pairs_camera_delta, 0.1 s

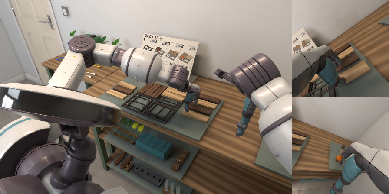R 354 82 674, 6 82 58, 86 -34 39, 119, tips 21 -14 152, 30 130 154, 6 130 155. L 236 43 1103, 6 81 59, -57 51 -65, 50, tips 21 -23 153, 30 -93 155, 6 -93 155. Base. Camera 753, -6 -82 -57

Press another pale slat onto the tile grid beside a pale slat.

R: position x=+0 y=+0 z=+0 rotation rx=+0.0 ry=+0.0 rz=+0.0 thumb thumb_x=+0 thumb_y=+0 thumb_z=+0 index index_x=+0 index_y=+0 index_z=+0 middle middle_x=+0 middle_y=+0 middle_z=+0 | L: position x=+20 y=+21 z=-16 rotation rx=-0.3 ry=-0.1 rz=+0.1 thumb thumb_x=+0 thumb_y=+0 thumb_z=+0 index index_x=+0 index_y=+0 index_z=+0 middle middle_x=+0 middle_y=+0 middle_z=+0 | base forward=+0 left=+0 turn_left=+0.0
